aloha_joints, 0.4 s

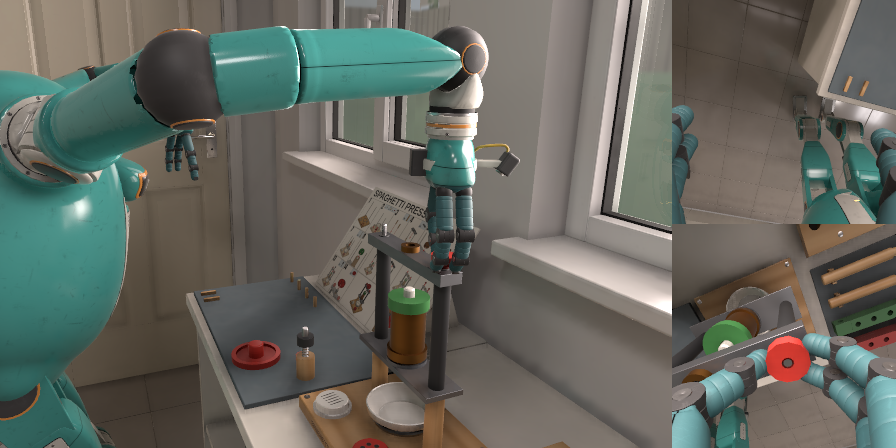R joints 68 105 -58 74 -75 93 -70, 381 -624 303, -1 0 -100, -50 -87 0, 20, tips 0 -17 145, 12 21 146, -12 18 146. L joints 86 80 -56 127 -75 95 -22, 358 235 287, 0 0 -100, 0 -100 0, 126, tips 0 75 145, 12 -74 147, -12 -74 147. Torso joints 473. Base. Camera -101 -1084 521, 55 79 -27, 82 -57 1
[1.508, 1.397, -0.978, 2.211, -1.314, 1.660, -0.380, 1.00, 0.000, 0.075, 0.145, 0.012, -0.074, 0.147, -0.012, -0.074, 0.147, 1.193, 1.826, -1.004, 1.293, -1.302, 1.632, -1.224, 0.16, 0.000, -0.017, 0.145, 0.012, 0.021, 0.146, -0.012, 0.018, 0.146, 0.473, 0.000, 0.000, 0.000]

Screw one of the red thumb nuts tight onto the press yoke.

[1.509, 1.396, -0.978, 2.213, -1.314, 1.661, -0.376, 1.00, 0.000, 0.075, 0.145, 0.012, -0.074, 0.147, -0.012, -0.074, 0.147, 1.183, 1.818, -0.990, 1.272, -1.314, 1.640, -0.326, 0.04, 0.000, 0.011, 0.130, 0.012, -0.002, 0.137, -0.012, -0.003, 0.137, 0.473, 0.000, 0.000, 0.000]
